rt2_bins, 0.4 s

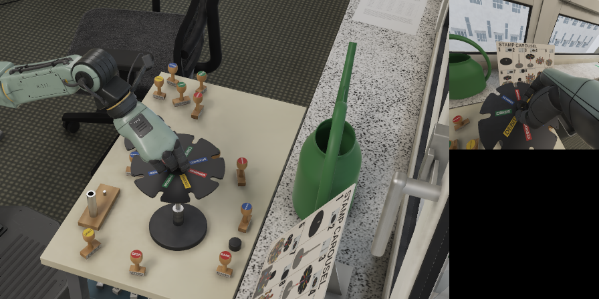R 607 80 959, 20 36 -91, 88 -47 0, 12, tips 20 35 148, 21 77 149, 8 54 76, -13 51 68. Camera 1156 -827 2032, -31 64 -70, 88 47 4

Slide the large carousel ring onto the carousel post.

0 127 128 120 128 128 135 255 128 128 128 128 128 128 128 128 128 128 128 128
